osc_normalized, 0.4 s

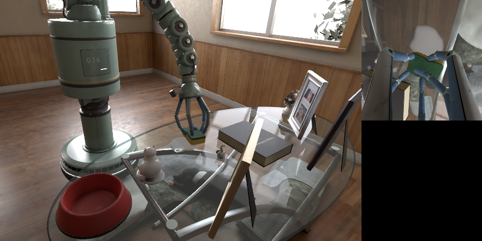R 589 225 567, 36 -9 -93, -59 75 -30, 48, tips 0 -41 192, 33 -11 192, -9 -12 175, -21 29 192, -39 -13 192. Camera 1206 -314 1013, -72 54 -44, 59 81 4

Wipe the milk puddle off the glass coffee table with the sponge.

[-0.056, -0.228, -0.036, 0.000, 0.000, 0.000, 0.49, 0.000, 0.000, 0.000, 0.000, 0.000, 0.000, 0.000, 0.000, 0.000, 0.000, 0.000, 0.000, 0.000, 0.000, 0.000]
